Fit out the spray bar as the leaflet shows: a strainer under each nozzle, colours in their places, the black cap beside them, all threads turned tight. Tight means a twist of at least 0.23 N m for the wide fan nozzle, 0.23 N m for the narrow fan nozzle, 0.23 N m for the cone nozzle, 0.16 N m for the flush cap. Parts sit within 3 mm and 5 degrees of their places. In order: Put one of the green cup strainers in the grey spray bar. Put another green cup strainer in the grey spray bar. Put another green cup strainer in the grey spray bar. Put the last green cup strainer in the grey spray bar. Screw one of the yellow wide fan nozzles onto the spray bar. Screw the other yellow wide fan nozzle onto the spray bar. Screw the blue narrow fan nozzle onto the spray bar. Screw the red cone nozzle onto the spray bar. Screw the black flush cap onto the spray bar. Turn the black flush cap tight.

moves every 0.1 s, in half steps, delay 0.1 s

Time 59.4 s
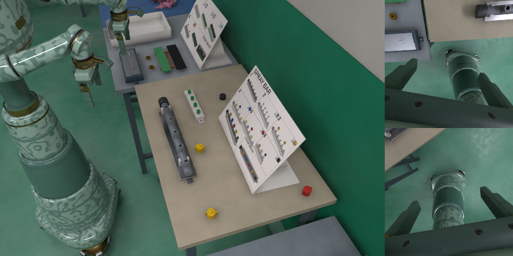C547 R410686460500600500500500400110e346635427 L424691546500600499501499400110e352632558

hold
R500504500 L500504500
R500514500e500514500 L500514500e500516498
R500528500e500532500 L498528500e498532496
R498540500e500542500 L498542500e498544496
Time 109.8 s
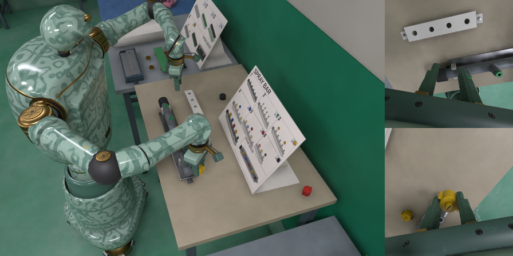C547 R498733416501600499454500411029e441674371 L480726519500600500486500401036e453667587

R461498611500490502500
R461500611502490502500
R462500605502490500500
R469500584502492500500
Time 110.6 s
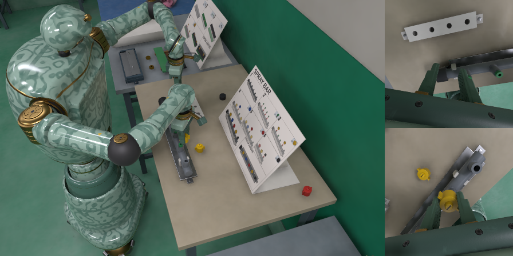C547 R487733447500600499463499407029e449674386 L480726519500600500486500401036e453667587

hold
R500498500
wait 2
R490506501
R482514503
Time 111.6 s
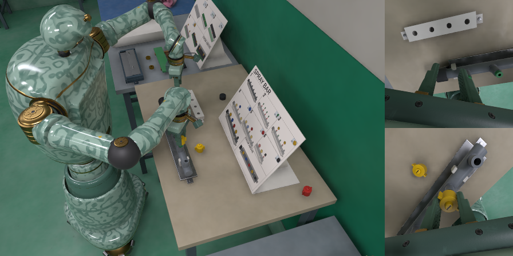C547 R483738448500600499462499408029e449678384 L479726519500600500486500401036e453667587

R498516500
R498512500
R498508500
R500506500
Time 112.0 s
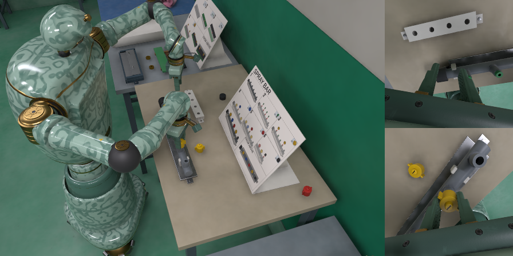C547 R483742448500600500462500408029e449679384 L480726519500600500486500401036e453667587

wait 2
L500500500
hold
R498500500
R498506500
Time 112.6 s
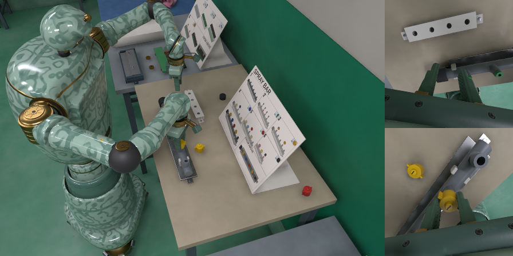C547 R483742448500600500462500408029e449680384 L480726519500600500486500401036e453667587

R500510500
R500510500
R498508500498504500500
R500504500498524500500e500514502
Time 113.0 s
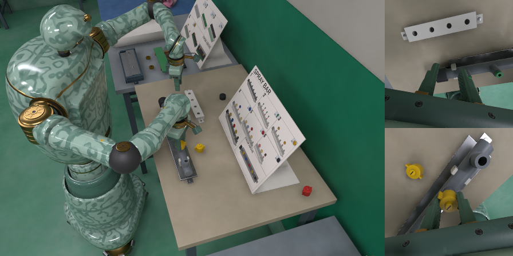C547 R483744448500600500461500408029e449681384 L480726519500600500486500401036e453667587

R500504500500550500500
R500504498500578500500
R500504498500598500500
R500504498500606500500
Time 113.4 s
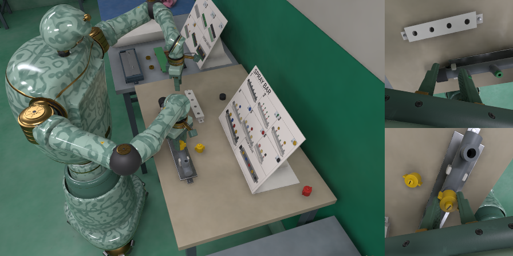C547 R483744448500600500427500432029e449685384 L480726519500600500486500401036e453667587

R500502498500608500500e496532500
R500502498500610500500
R500502498500606500500
R500502498500584500500
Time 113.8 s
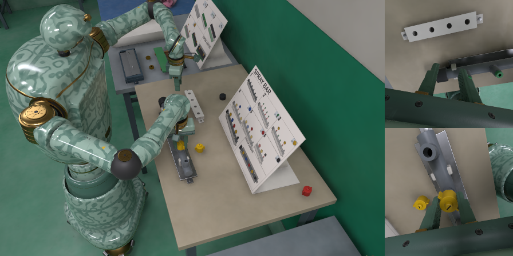C547 R483744448500600500400500504029e448691384 L480726519500600500486500401036e453667587

R498502498500558500500
R498502498500536500500
R498502498500522500500
R498502498500512500500
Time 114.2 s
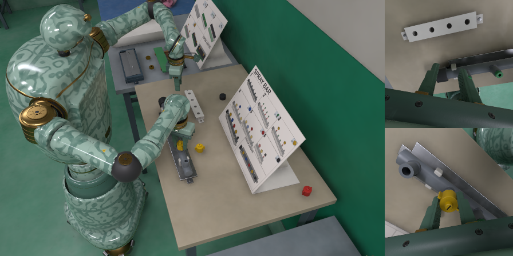C547 R483745448500600500408500540029e448692384 L480726519500600500486500401036e453667587

hold
hold
R500502500500502500523
hold
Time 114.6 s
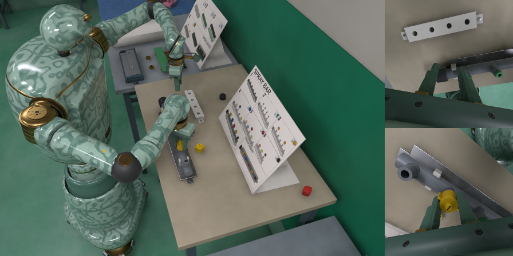C547 R483745448500600500409500542030e448693384 L480726519500600500486500401036e453667587

R498500500
R498498500
R498494500 L500498498500500500516
R500476500 L505498482500502500500
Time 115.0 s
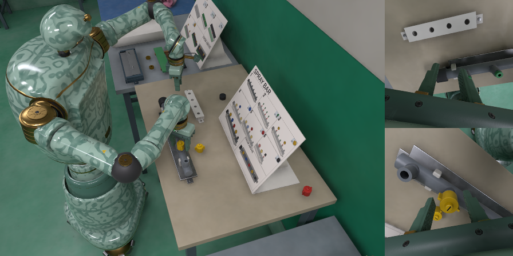C547 R483745448500600500410500543052e447693384 L480726519500600500486500401036e453667586

R498454494 L511500461500506500500
R492436469500492500500 L521500433500510500500
R485428441500482502500e478458450 L529498412500514500500
R479440412500472500500 L532498400500514498500
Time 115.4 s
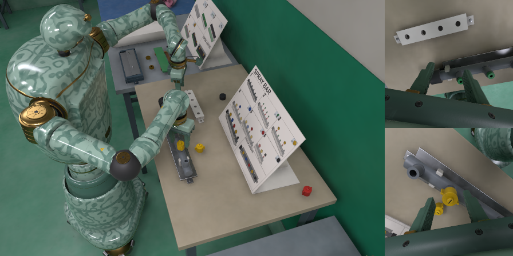C547 R482735444500600500408500539052e446685379 L483726509499600500481500402052e461666575

R474462396500464500500 L532500398500514498500
R473478387500462502500 L534502398500514498500e536512403
R473486387500462502500 L534506398498516498500
R473492386500460500500 L534512400498516500500
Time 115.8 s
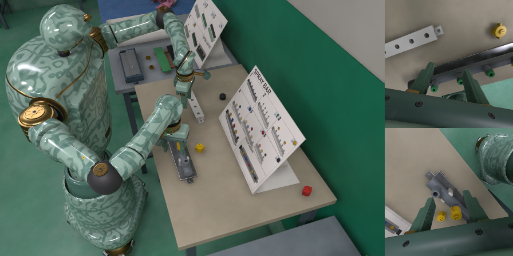C547 R477727422500600500401500515052e433679361 L491727487499600501471501404052e470668553

R471496383498460500500 L534520400498514498500
R471500383498462502500 L532534404498514498500
R473500386498462502500 L529548412498514498500
R473498387500462500500 L526564430498514498500
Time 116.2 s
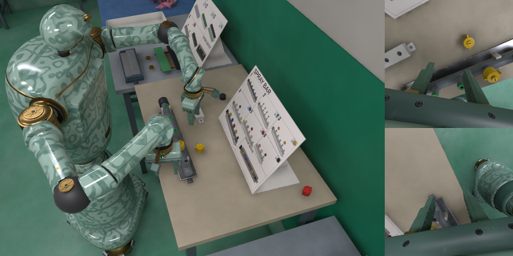C547 R472726397500600500401500486052e415676348 L498732467499600501461500408052e472675531

R474498392500462500500 L518576447498514498500
R479500412498468500500 L511570469500512498500
R485498441498476500500 L505552488500510498500
R490498469 L502528498
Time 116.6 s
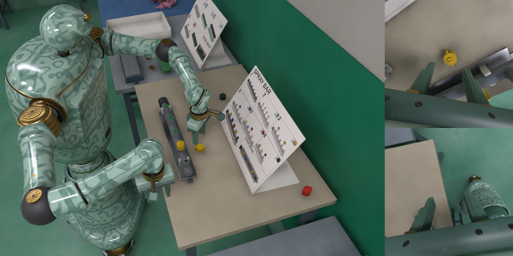C547 R468726376501600500408501462052e402675343 L502747457499600501452500412052e470685521

hold
L500500502
hold
hold
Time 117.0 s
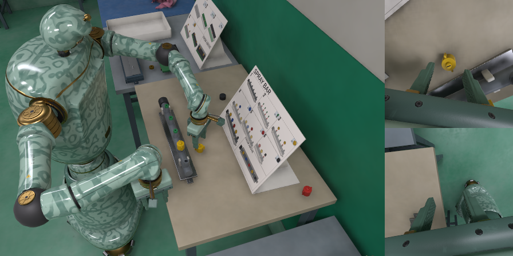C547 R467726374500600500409500459052e401675342 L502749457500600501451500413052e470686522

hold
L498512500
L498528500
L498542500
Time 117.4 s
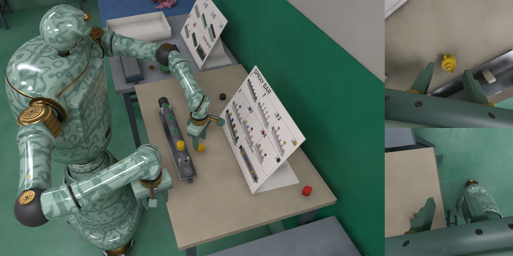C547 R467726374500600500409500459052e401675343 L502752457500600500451500413052e470687521

L500546502
R500500500500498500500 L500536502
L498524502
L500510500
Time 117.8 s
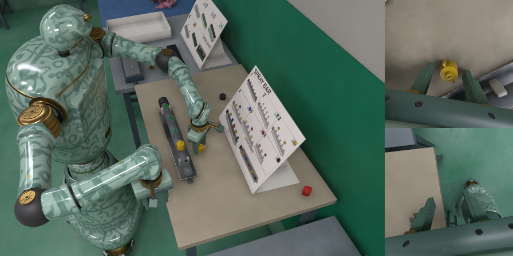C547 R467727374500600500409500458052e402675343 L502760457500600501451500413052e469692520

hold
hold
L498500500500500500460
L498500500500500500460
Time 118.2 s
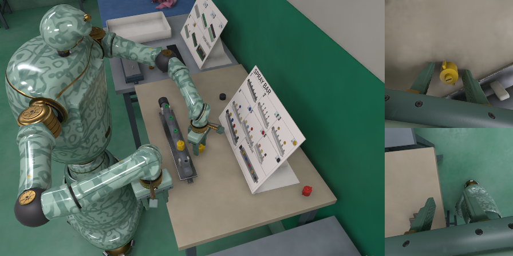C547 R467727374500600500409500458052e402675343 L502760457500600500451500413037e469692520

L498500500500500500463
hold
L500494502
L500476502
L498452504
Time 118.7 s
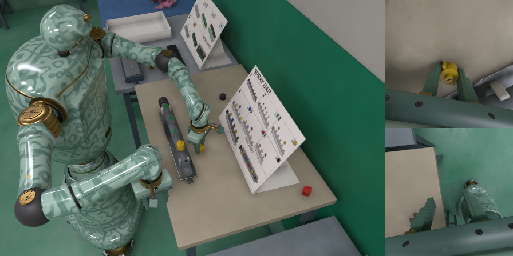C547 R467727374500600500409500458052e402675343 L502760457500600501451500413029e469691521

L489426515500498500500
L480408530500496500500
R498498502 L466410551500494500500
L452426568500494502500
